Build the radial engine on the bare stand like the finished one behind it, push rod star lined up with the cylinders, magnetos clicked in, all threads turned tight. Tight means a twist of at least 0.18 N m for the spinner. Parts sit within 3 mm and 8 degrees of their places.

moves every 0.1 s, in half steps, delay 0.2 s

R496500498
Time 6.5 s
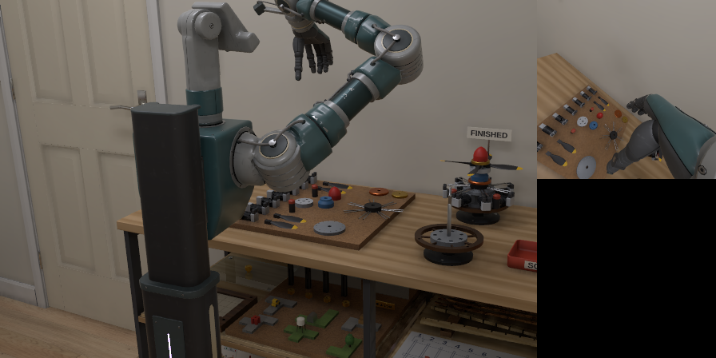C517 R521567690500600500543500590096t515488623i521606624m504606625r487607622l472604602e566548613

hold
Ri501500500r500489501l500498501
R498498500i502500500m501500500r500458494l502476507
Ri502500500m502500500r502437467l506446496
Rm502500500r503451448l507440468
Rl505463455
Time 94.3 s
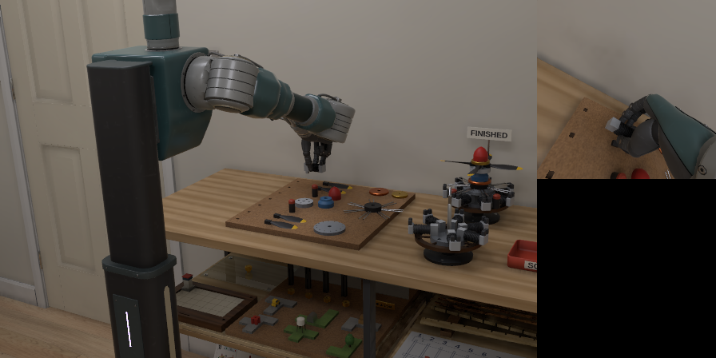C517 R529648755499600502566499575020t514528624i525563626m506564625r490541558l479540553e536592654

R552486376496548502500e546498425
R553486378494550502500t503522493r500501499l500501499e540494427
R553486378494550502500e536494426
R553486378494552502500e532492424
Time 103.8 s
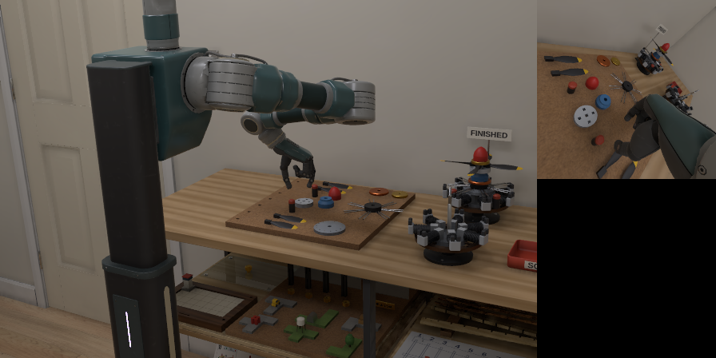C517 R512646703500600500600500502025t515519625i515575625m506543574r490540566l478539560e546580648

R492526503
R496514498
R498504500e500496502
hold
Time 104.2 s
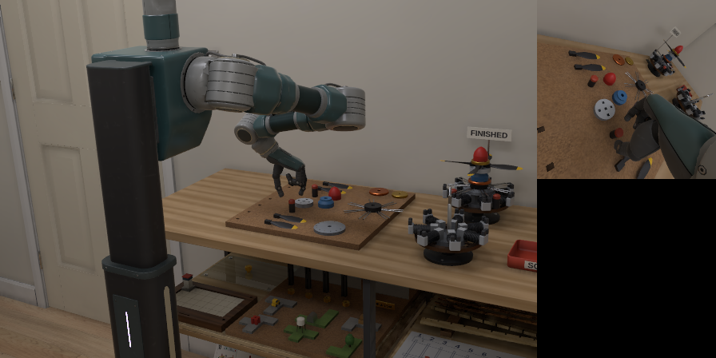C517 R508653708499600500600501508025t515519625i515575625m506543574r490540566l478539560e542585652

hold
R500512494504502500500t500504500i500497500
R503524490508502499500t500506500i500495500
R501528490t500506500i500495500
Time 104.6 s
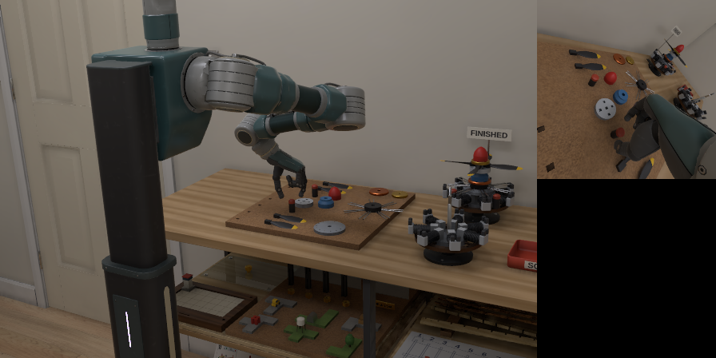C517 R508654708499600500600501508025t515519625i515575625m506543574r490540566l478539560e541584652

R498522496t500505500i500495500
R496514500t500505500i500495500
R498508500t500505500i500495500
R498506500t500505500i500494500
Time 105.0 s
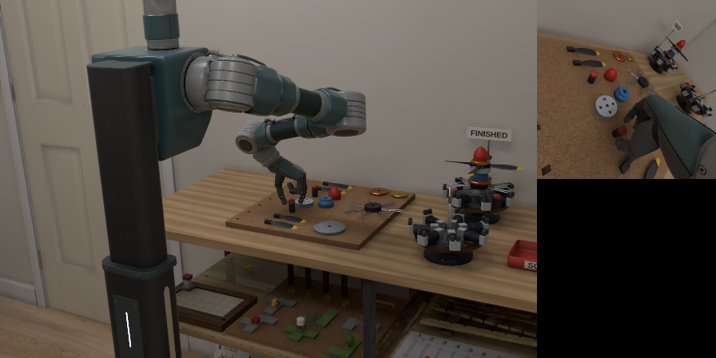C517 R509659707500600504600500507016t515526625i515569626m506543574r490540566l478539560e542587650

Rt499505500i500494500
Rt499505500i500494500
Rt500501500i500498500
Rt501508497i501492497m500500499r500500499l501501499
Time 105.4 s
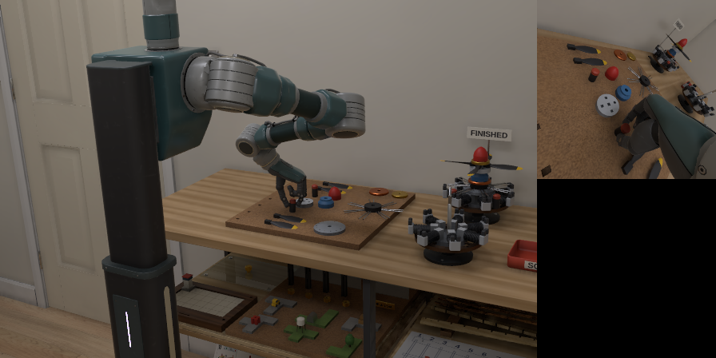C517 R509661707500600503600500507007t515531625i515563626m506543574r490540566l478539560e541588650

Rt502516494i503485494m500500497r500500497l501501497
R498498500t502521492i503480492
R498486500i503481493m500500497r500500497l501500497
R498472498m500500497r500500497
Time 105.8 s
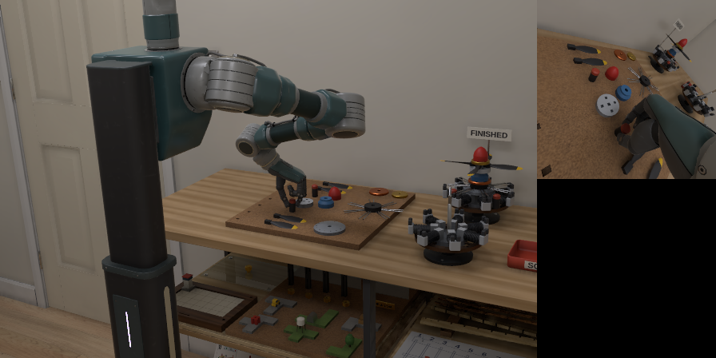C517 R509661707500600503600500507005t515532624i516561625m506544574r490540565l479539559e541588650

R507454488m500500497l500500498e519472491
R520444473m500500497r500500497l500500498e532460478
R544442451500498498500
R564450427498498496500m500500497r500501497l500501498
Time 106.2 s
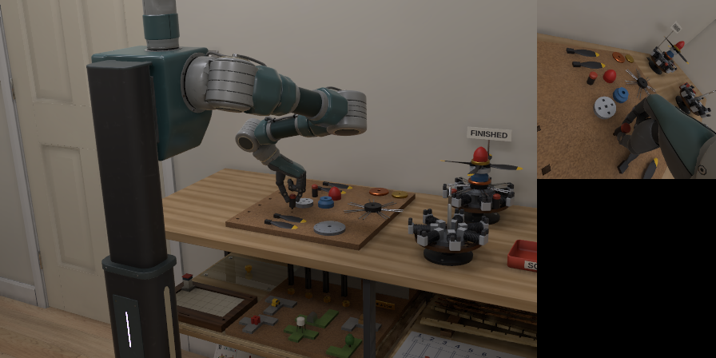C517 R509656706500600503600500507004t515534624i516560625m506544570r490540561l479540555e543585650

R579460412498498496500
R583470406498498496500m500500497l500501498e557462388
R586476404498498494500m500500497r500501498e549462377
R586476404498498494500e540458369
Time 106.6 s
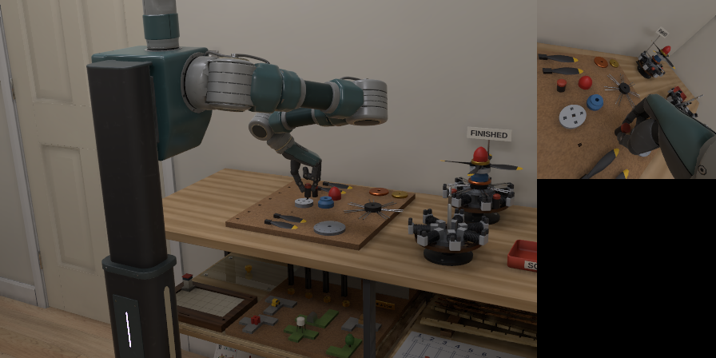C517 R522645693502600503600498508004t515534624i515560625m506544566r490541558l479540553e554577635

R586476404498498494500
R586476404498498494500m500501499r499502499l500501499
R586476402498498494500
R586476402498498494500
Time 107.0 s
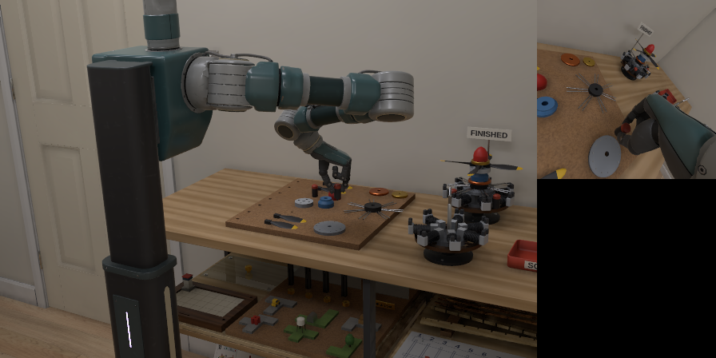C517 R540640673505600503599495510004t515534624i515560625m506544563r490542556l478541551e562569609

R586476402498498494500
R586478402498498494500
R586478402500498494500
R584486404500498494500
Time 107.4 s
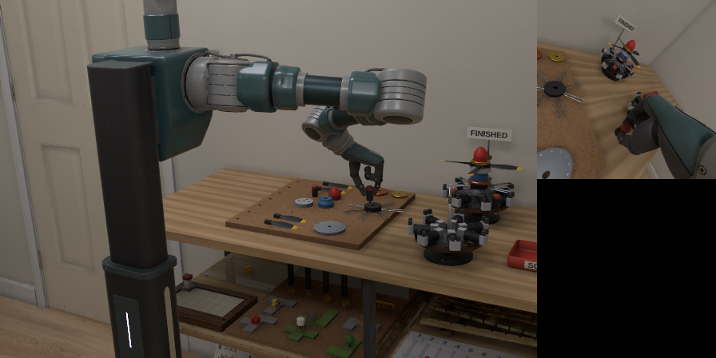C517 R558636654509600502599491512004t515534624i515560625m506545563r490543555l478542551e560563577

R575508413500498494500e445484406
R559534430498498496500
R538552455
R518554477500500498500
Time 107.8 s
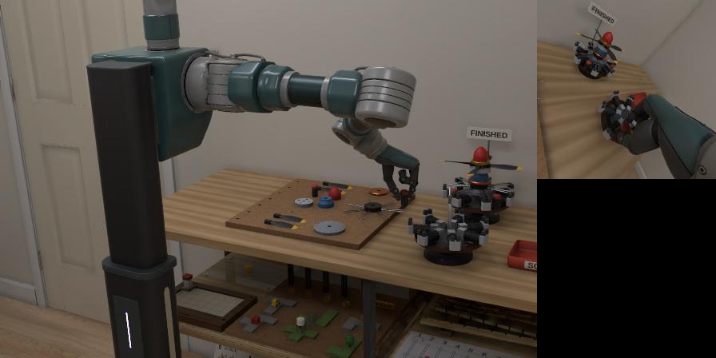C517 R576634635512599503598487513004t515534624i515560625m506545563r490543555l478542551e548558553

R504546494
R500530500500500498500
R498514500
hold
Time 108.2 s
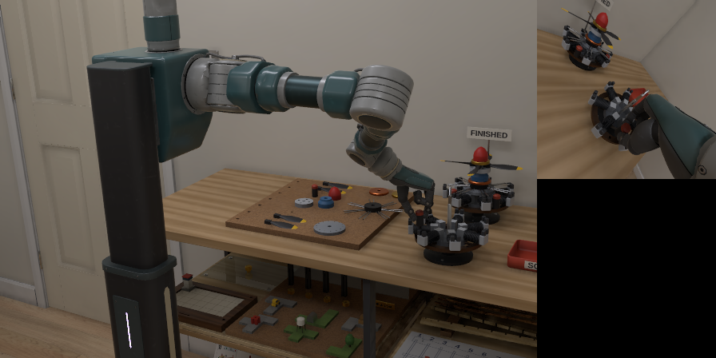C517 R582645628513599502598486514004t515534624i515560625m506545563r490543556l478542551e548558552

R496498500
hold
hold
hold
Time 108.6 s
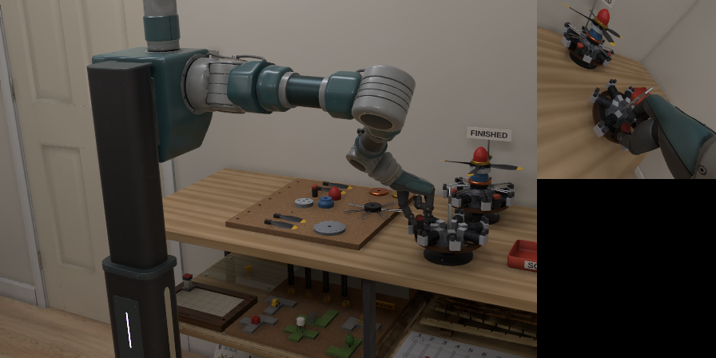C517 R582646628514599502598486514004t515534624i515560625m506545563r490543555l478542551e548559553

R496502500
R494506498502500496500
R492508495
R492510497504500496500
R496510500502500496500
R498510500
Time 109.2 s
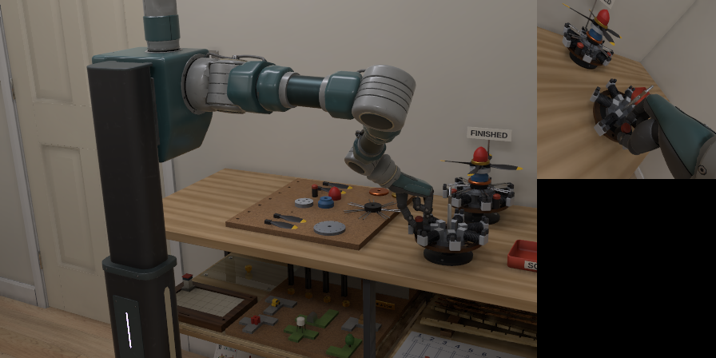C517 R581647628515599503598485514004t515534624i515560625m506545563r490543556l478542551e548559553

R498510500
R496510500
R496506500500500502500
R496502500500500504500
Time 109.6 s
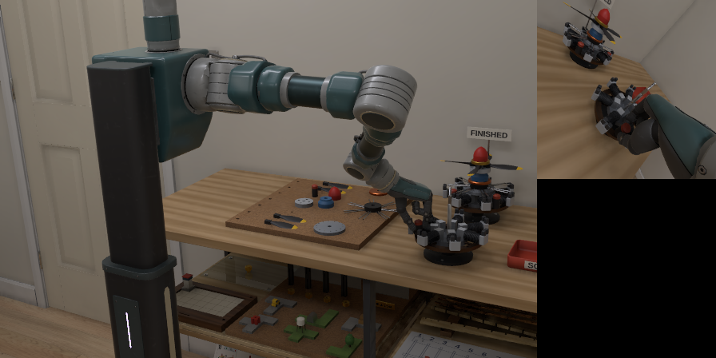C517 R581650628517598504598483514004t515534624i515560625m506545563r490543555l478542551e549559554

R496500500499500508500
R496500498499500510500
R500502498499500512500
R504502500497500514500
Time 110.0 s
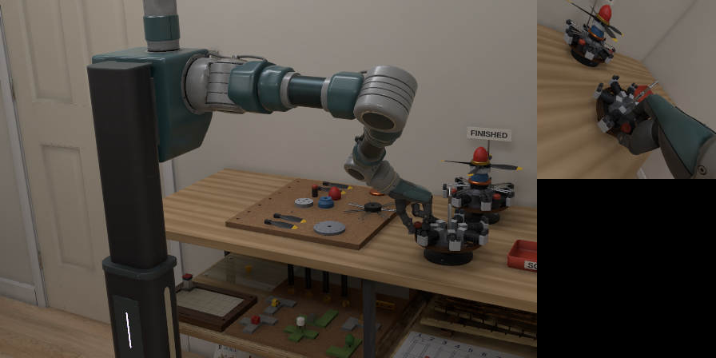C517 R581651628514599504598486514004t515534624i515561625m506545563r490543555l478542551e549559554

R504504500497500512500
R502504500499500510500
R500504500500500506500
R498504500
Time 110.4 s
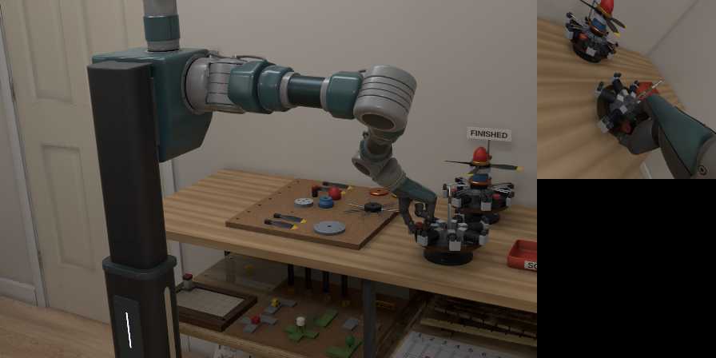C517 R582651628506600503599494514004t516534624i515561625m506545563r490543555l478542551e549559554

hold
hold
hold
hold
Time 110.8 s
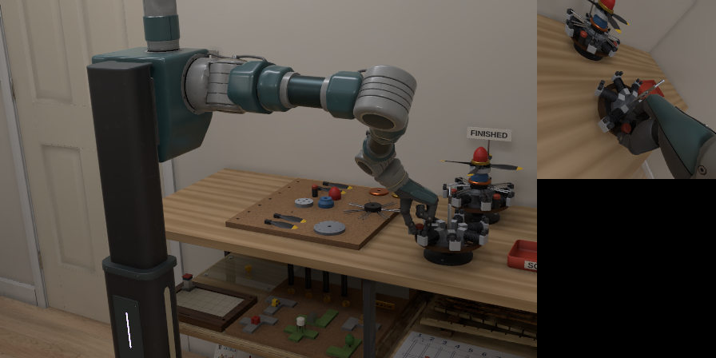C517 R582652628503600502599497514004t515534624i515560625m506545563r490543556l478542551e549559554

R496498500
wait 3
Rt501510497i502490497
R496500500t500499500i500499500
Ri500501500
Rt500499500i500501500
Rt500498500i500501500
Rt500497500i500502500
Rt500493500i500507499m500498503r500498504l500499503
Rt500493500i500507499m500498505
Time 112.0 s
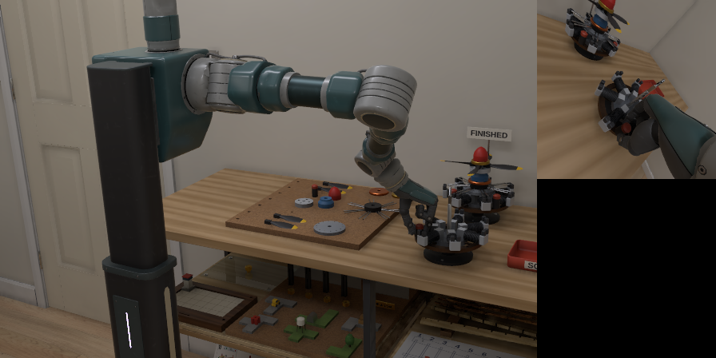C517 R582652628503600502599497514008t515531624i515564626m506545563r490543556l478542551e549559554

Ri500504500m500499507r500498507l501498506
Rt500497500i500502500m500500506l501499503
R498496500t500494500i500504500m500501506r500500504l500500503
R498492500m500500502r500500502l500500502
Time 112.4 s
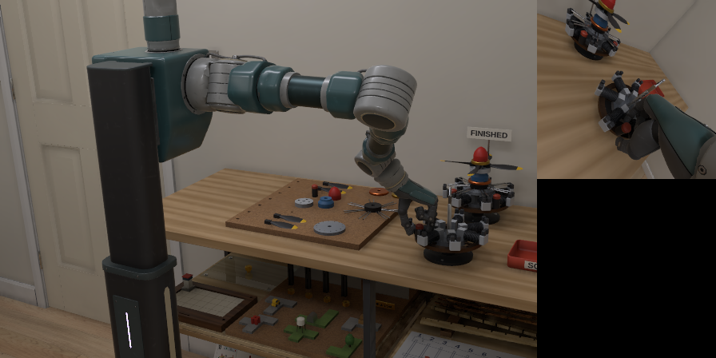C517 R581652628503600502599497514017t515524624i515570625m506543569r490541562l478540556e549559554

R498484500m500500502r500500502
R496474504500498500500r500500502
R489460517500492500500l501500501
R479452539500484500500m500500501
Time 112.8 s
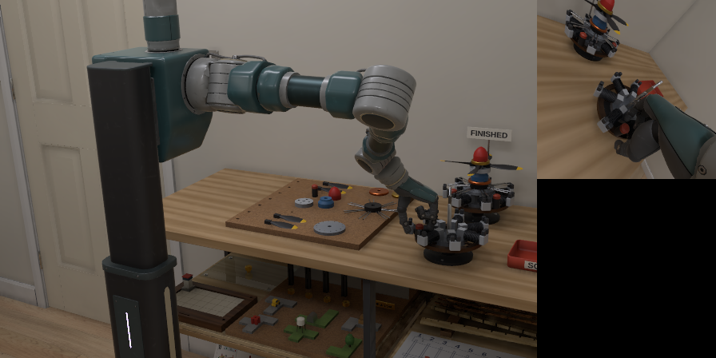C517 R582650628503600502599497514025t515519624i515574625m506543573r490541565l478540558e549559553

R465458570500472500500
R453474595500462500500l500499501
R445488612498456502500
R443498616498450502500
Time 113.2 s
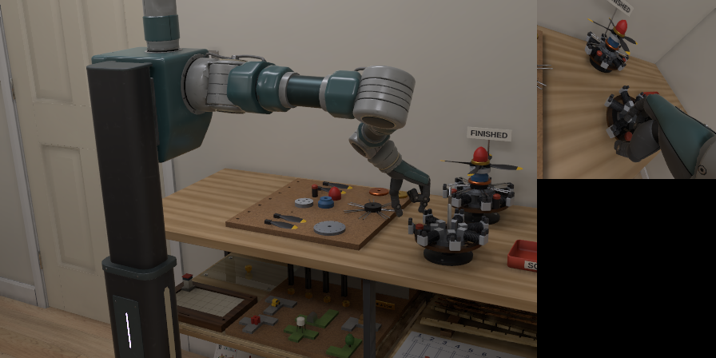C517 R576642638502600503596497528025t515519624i515574625m506543574r490541566l479540559e549558553

R441502618500444500500
R441504616500442500500e532514577
R439502616500440502500e530508583
R441500616500438502500
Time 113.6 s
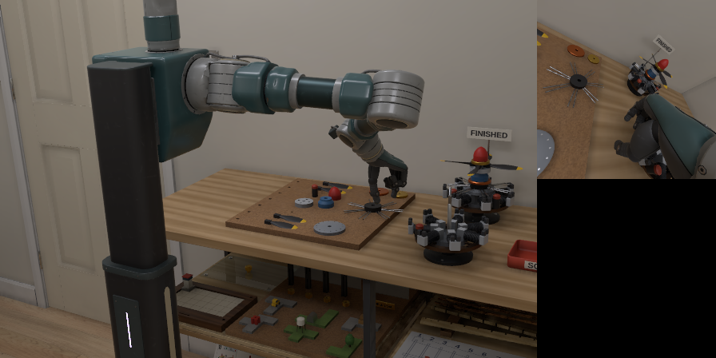C517 R565642662501600502579498561025t515519624i515574625m506543574r490541566l478539560e556562567

R441502616500438500500
R441502616500438500500
R441502616500436500500
R441500616500438500500
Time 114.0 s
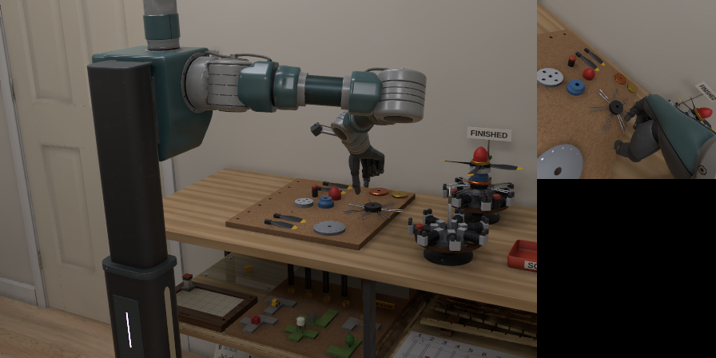C517 R553642686500600501546499589025t515519624i515574625m506543574r490541566l478539560e562564585

R441500616500440500500e499488614
R439502616500442500500
R441502616500444498500
R441504612500448498500
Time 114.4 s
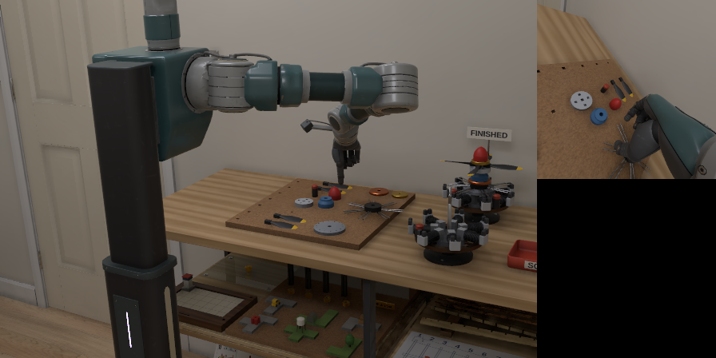C517 R541643709499600500504500600025t515519624i515574625m506543574r490541566l478539560e563565608

R446512600500456498500
R451522585500464500500
R465536560500472500500
R477542534502480500500
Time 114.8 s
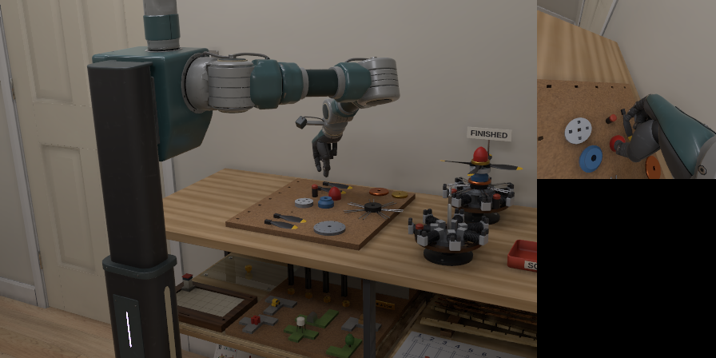C517 R530645732500600500470500595025t515519624i515574625m506543574r490541566l478539560e557565633

R489538513
R494524502
R496510500500500498500
R498502500
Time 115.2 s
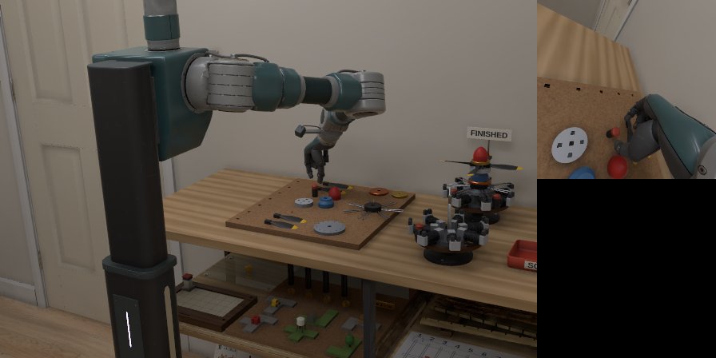C517 R527653739500600500459500591025t515519624i515574625m506543574r490541566l478539560e551574642

hold
hold
R494514498500500504500t500503500i500498500
R492526495498500506500t500505500i500496500
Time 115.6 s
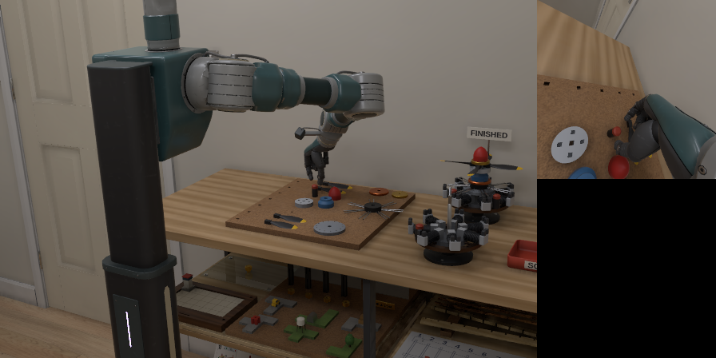C517 R527653739500600500459500591025t515519624i515574625m506543574r490541566l478539560e551575643

R492530495
R494520500t500504500i500496500
R494516500t500503500i500496500e494508506
R496510498t500503500e496504504
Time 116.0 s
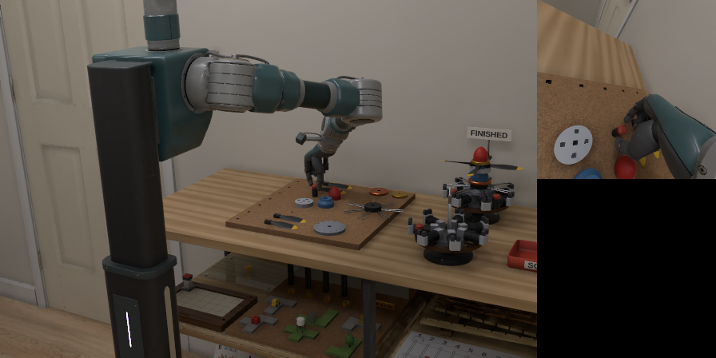C517 R526658739498600499459500591019t515523624i515571625m506543574r490541566l478539560e550578643

R498504498t500503500i500496500e498502500
R498502498t500503500i500496500
Rt500504500i500496500
Ri500496500
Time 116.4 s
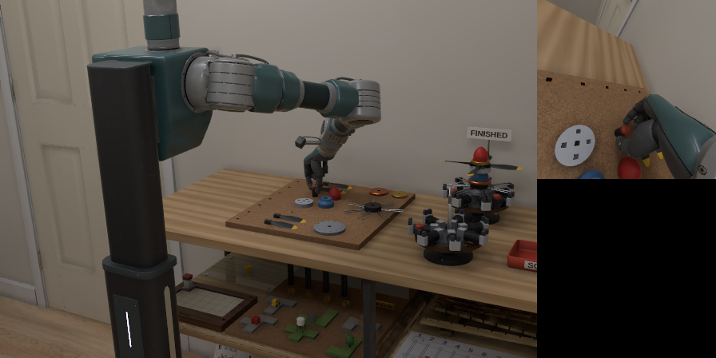C517 R526660739498600499459500591013t515527624i516566625m506543574r490541566l478539560e549579644

Rt500504500i500496500
Rt499504500i500496500
Ri500496500
Rt500503499i500496499
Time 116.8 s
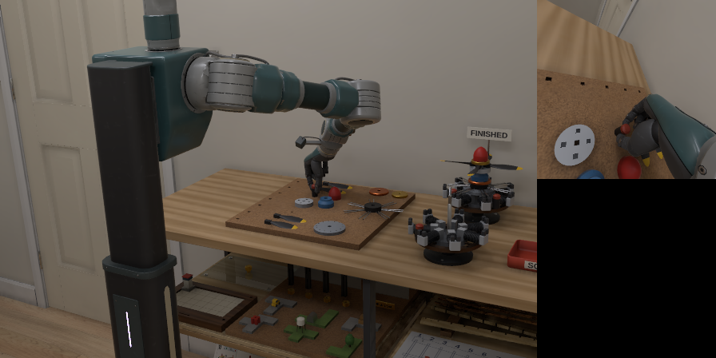C517 R526660739498600499459500591007t515531624i516562625m506543574r490541566l478539560e549579644

Rt502511497i502489496m500500497r500500498l501501498
Rt502518494i503483493r500500497
Rt502519493i503483493m500500497r500500497l501500497
Rt502520493i503482493m500500497r500500497l501500497
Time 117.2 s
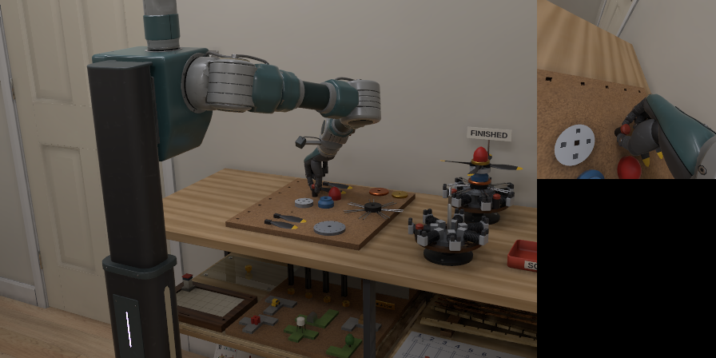C517 R526660739498600499459500591005t515531624i516560625m507543574r490541566l479539559e549579644

Rm500500497r500500497
R496486500m500500497r500500497l500500498
R498472498m500500497r500500497l500500498
R505454484
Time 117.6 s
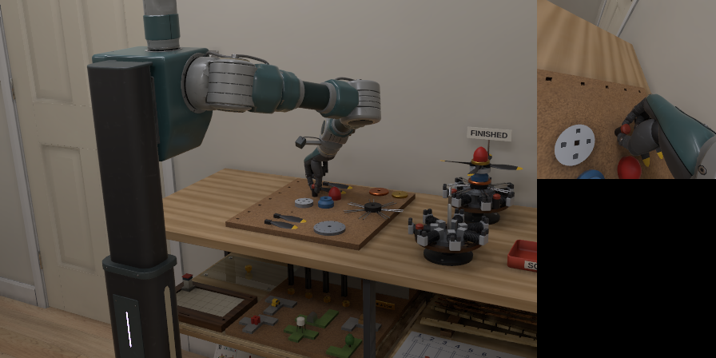C517 R526660739498600499459500591004t515532624i516559625m507544569r490540561l479540555e549579644

R513444467502500500500t503519493m500500497r500501497l500501498
R527444436e539462435
R541452405502500500500m500500497l500501498e545466407
R551466384502502502500e543476385
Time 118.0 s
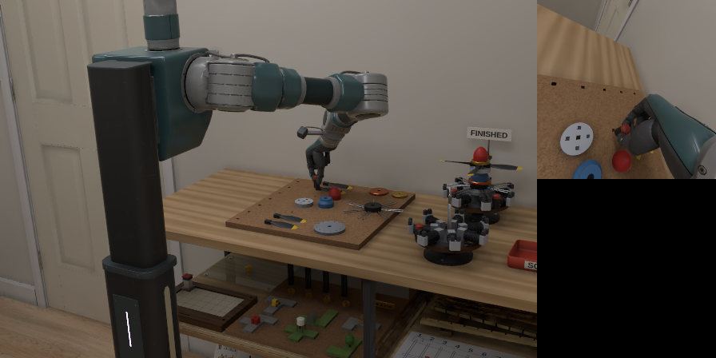C517 R528651734498600500459499591004t515533624i516559625m507544566r490541558l479540553e553574639

R554476376502502502500m500501498r500501499l500501499e536482372
R556482374e524484373
R556484374502500500500
R556482376504500500500
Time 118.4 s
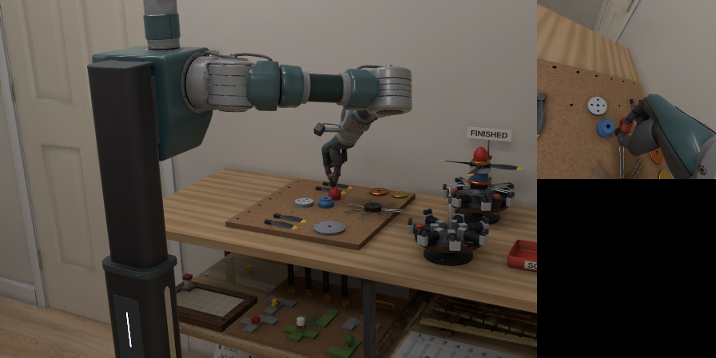C517 R538645714497600502460497592004t515533624i516559625m507544563r490541557l478541551e562568617

R554484374
R556482374502502502500
R556484374502502502500
R556484374502502502500
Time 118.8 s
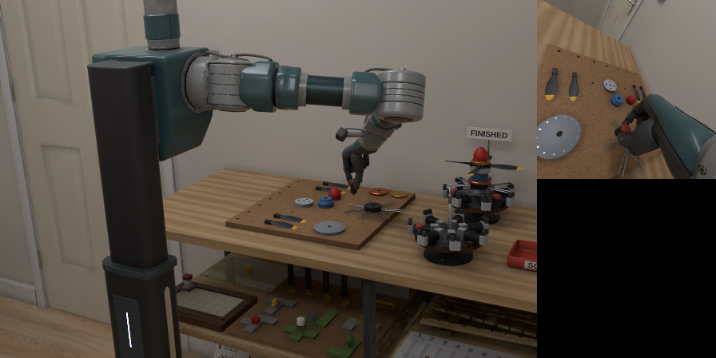C517 R551641685497600504460495592004t515533624i516559625m507545563r490542556l478542551e562565589

R554484374502500502500
R556482374504500500500
R556482374504502500500
R556482374e455480426
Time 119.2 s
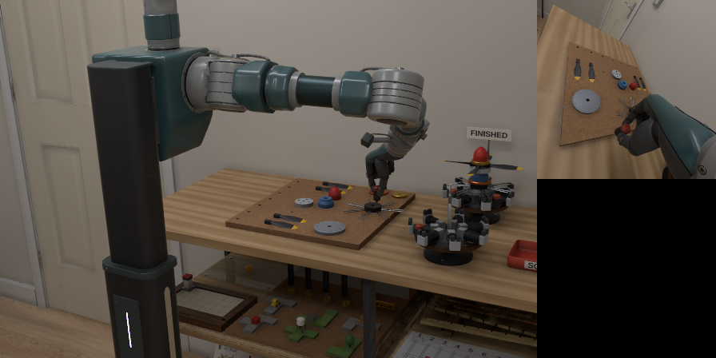C517 R562638663496600506461492592004t515533624i516559625m507545563r490542556l478542551e556561566

R556484374502500502500e459488437
R563482380502500502500
R575482389504502500500
R593484409
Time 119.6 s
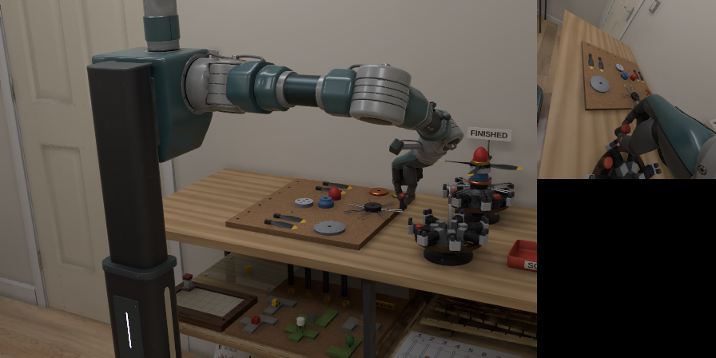C517 R575635634495599510462489592004t515533624i516559625m507545563r490542556l478542551e546557550

R607486432502500500500
R606508458
R590536475500500500500
R557556488
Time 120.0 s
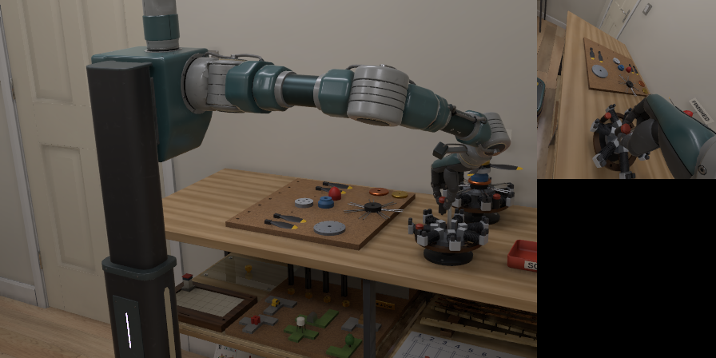C517 R596632617495599513463486592004t515533624i516559625m507545563r490542556l478542551e545557549

R527560494
R504550498
R498532498
R496514500t504519494r499501499
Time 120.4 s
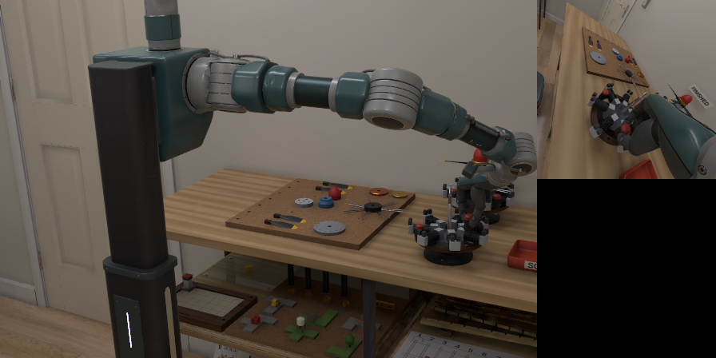C517 R607642614494599513463486592004t515533624i516559625m507545563r490542556l478542551e553561561

R496504500
hold
hold
hold
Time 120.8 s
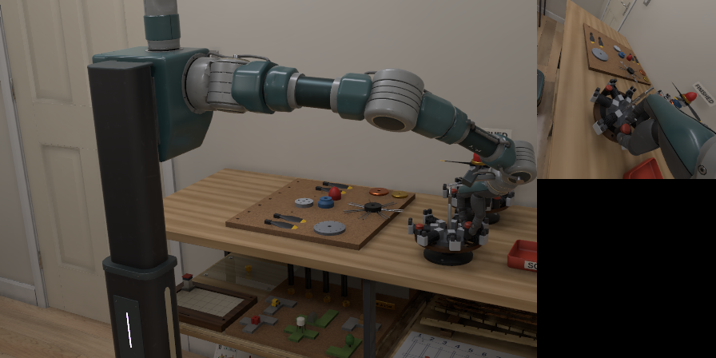C517 R607646614495599513463486592004t516533624i516559625m507545563r490543556l478542551e555562564

hold
R498500500502500500500t501519493
R498504498504500500500
R498508498504500500500
R498510498
R496510498
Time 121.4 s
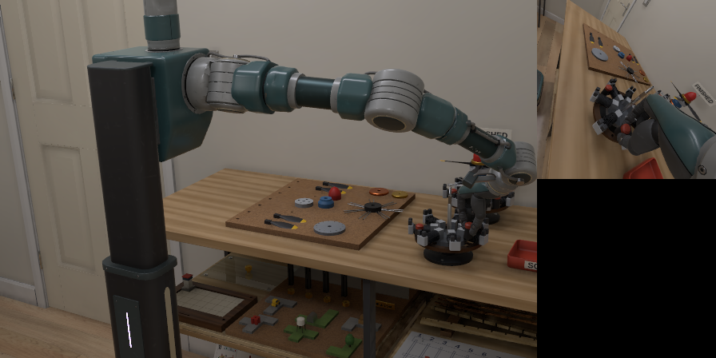C517 R607647614495599514463485592004t515533624i516559625m507545563r489543556l478542551e555562564

R494510498
R496508500
R498506500
R498504498498500500500
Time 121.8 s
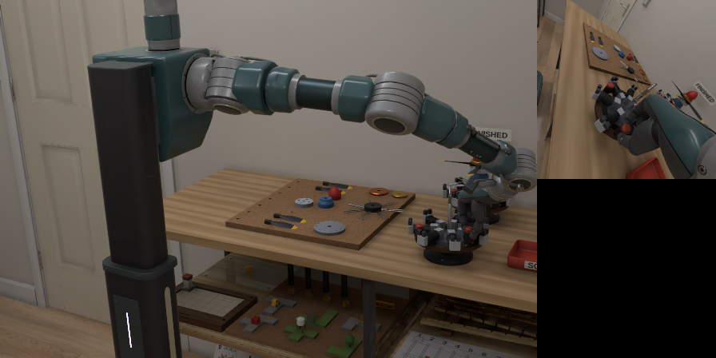C517 R607649614494599515464484592004t515533624i516559625m507545563r489543556l478542551e555564565

R496500498494500498500
R496500500492500497500
R496500502490500495500
R494500506488500495500
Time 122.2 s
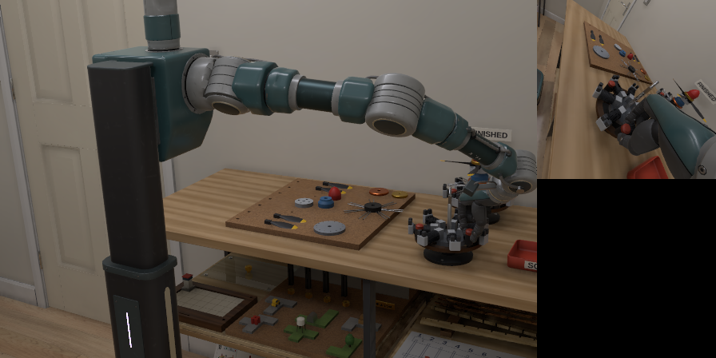C517 R607650614495599513464486592004t515533624i516559625m507545563r489543556l478542551e555564566

R494502506486500495500
R494504506488500495500
R496508504492500497500
R496510502
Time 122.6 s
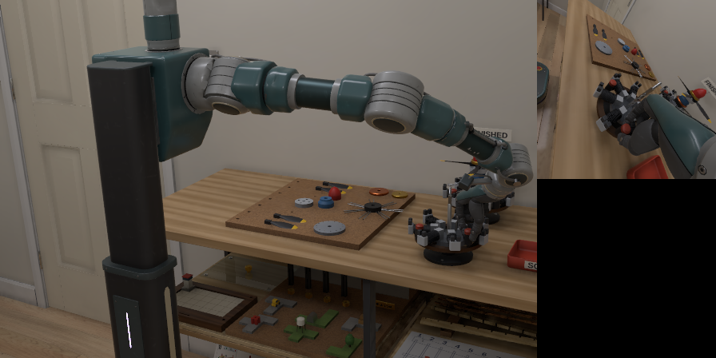C517 R607651614498600506463494593004t515533624i516559625m507545563r489543556l478542551e555563564

R498498500500500500500
hold
hold
hold
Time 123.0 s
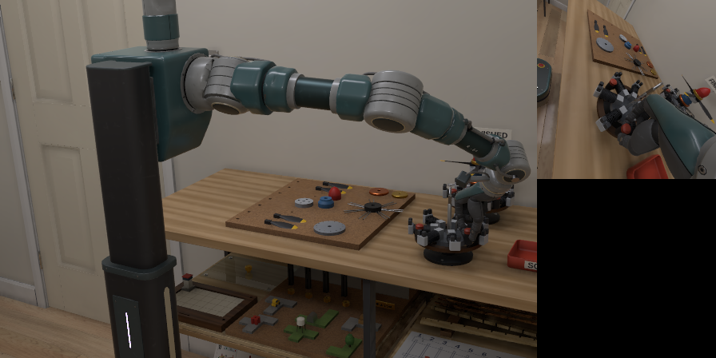C517 R607650615499600503463497593004t515533624i516559625m507545563r489543556l478542551e555563564

hold
R496494500502500500500
R496488498506500502500
R498484496512500505500
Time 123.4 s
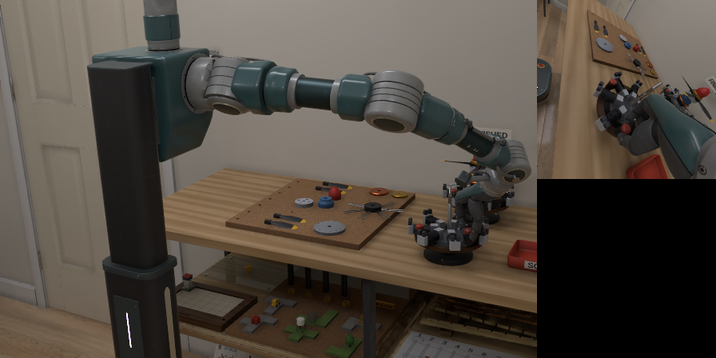C517 R607650615499600503463497593004t515533624i516559625m507545563r489543556l478542551e555563564

R498482494518500505500
R498486496516500505500
R496490498510500505500
R496494500
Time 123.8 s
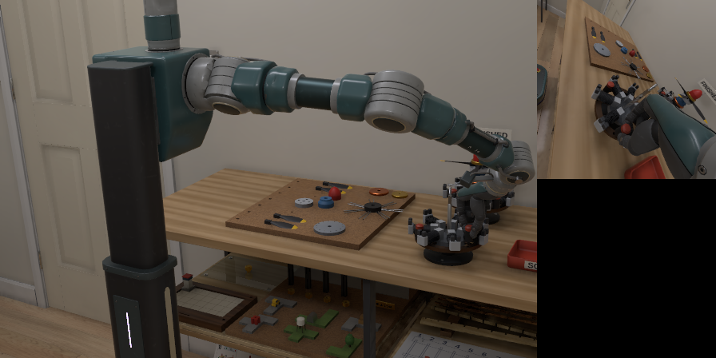C517 R607648614497600508464491593004t515533624i516559625m507545563r489543556l478542551e555563564

hold
hold
hold
hold
